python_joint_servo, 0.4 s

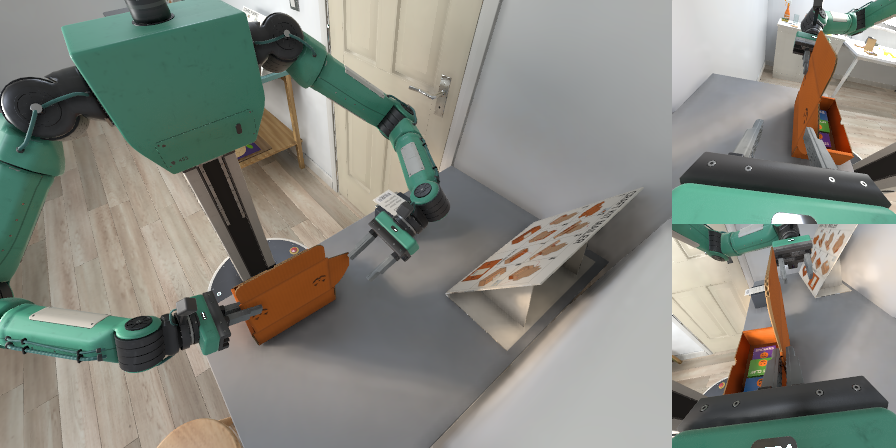R joints 28 50 -49 110 109 -48 114, 488 -104 956, 3 91 -42, 100 -3 0, 7. L joints 33 45 -42 97 111 -64 111, 554 141 974, -3 -90 -44, -100 3 2, 60. Torso joints 728. Base. Camera 848 -106 1557, -56 35 -75, 58 81 -5
right.servo_j([0.494, 0.872, -0.862, 1.914, 1.897, -0.833, 1.992])
right.gripper.move(0.007)
left.servo_j([0.571, 0.782, -0.730, 1.699, 1.941, -1.114, 1.938])
left.gripper.move(0.060)
torso.move(0.728)
base.move(0.000, 0.000, 0.000)

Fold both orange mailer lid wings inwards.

right.servo_j([0.494, 0.875, -0.861, 1.919, 1.894, -0.829, 1.997])
right.gripper.move(0.005)
left.servo_j([0.482, 0.816, -0.739, 1.785, 1.946, -1.033, 1.914])
torso.move(0.727)
